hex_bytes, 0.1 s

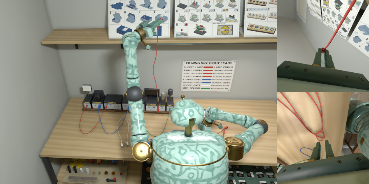R 361 1159 1131, -27 96 0, -1 0 -100, 16. L 94 411 1269, 77 -28 57, -57 11 81, 11. Base. Camera 1262, -3 57 82, 100 4 0

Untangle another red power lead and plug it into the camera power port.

8027FB805800800800DBB8478057E8800800800FFF800800800
